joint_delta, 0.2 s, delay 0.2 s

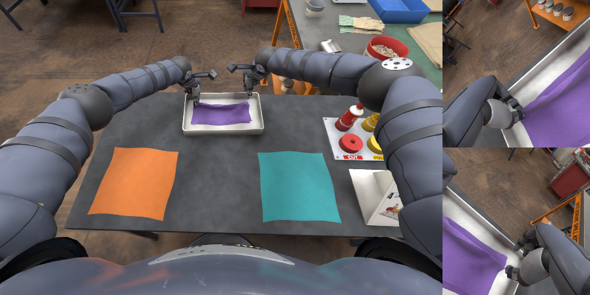R joints 81 17 -108 56 72 -43 45, 702 -106 938, -10 0 -99, 98 15 -10, 18, tips 15 24 124, 15 70 126, 6 44 74, -10 41 65, -21 39 59. L joints 72 12 -95 43 70 -48 35, 697 103 889, -20 0 -98, -97 10 20, 0, tips 16 -38 125, 17 -51 125, 6 -45 63, -10 -43 56, -22 -42 51. Torso joints 810. Base. Head 0 60. Camera 117 0 1504, 50 0 -87, 0 -100 0

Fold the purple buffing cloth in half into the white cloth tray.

Rt500500500i500500499m500500500r500500500l501500500 L516504500508510487497501t502475489i504524488m500500500r500500500l501501501 B500500500 E500500
